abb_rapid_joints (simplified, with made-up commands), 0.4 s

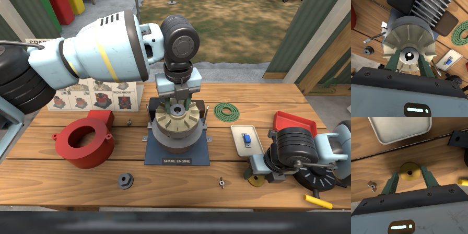R joints 104 64 -109 132 -113 73 -107, 340 -274 22, 0 -1 -100, -1 -100 1, 61. L joints 115 11 -85 87 90 -95 91, 493 -6 192, 0 0 -100, 25 -97 0, 48. Torso joints 423. Base. Head 0 52. Camera 181 0 544, 62 0 -79, 0 -100 0
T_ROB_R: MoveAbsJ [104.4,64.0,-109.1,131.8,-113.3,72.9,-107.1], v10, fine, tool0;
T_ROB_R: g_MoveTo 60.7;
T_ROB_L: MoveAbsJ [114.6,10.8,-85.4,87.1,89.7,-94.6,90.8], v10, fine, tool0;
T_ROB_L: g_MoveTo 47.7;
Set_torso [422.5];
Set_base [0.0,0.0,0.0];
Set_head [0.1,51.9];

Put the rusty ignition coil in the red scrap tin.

T_ROB_R: MoveAbsJ [110.0,53.8,-103.6,130.9,-103.7,79.3,-100.5], v300, fine, tool0;
T_ROB_R: g_MoveTo 46.3;
T_ROB_L: MoveAbsJ [121.0,10.9,-81.8,86.0,95.6,-99.7,90.5], v200, fine, tool0;
T_ROB_L: g_MoveTo 32.2;
Set_base [-0.1,0.2,0.0];
